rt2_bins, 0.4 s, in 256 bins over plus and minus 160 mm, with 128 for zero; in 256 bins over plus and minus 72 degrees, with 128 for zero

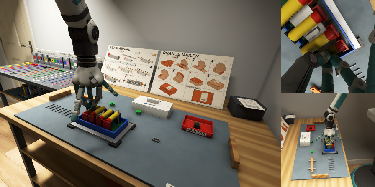R 570 28 92, 2 0 -100, 21 98 1, 0, tips 0 -7 148, 106 -34 136, 8 5 148, -4 3 149, -109 -35 133. Base. Camera 166 -254 338, 90 21 -38, 25 -97 5

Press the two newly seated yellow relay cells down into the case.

0 130 128 138 128 128 128 255 128 127 128 128 128 128 129 128 128 127 129 128 128 128 128 128 128 128
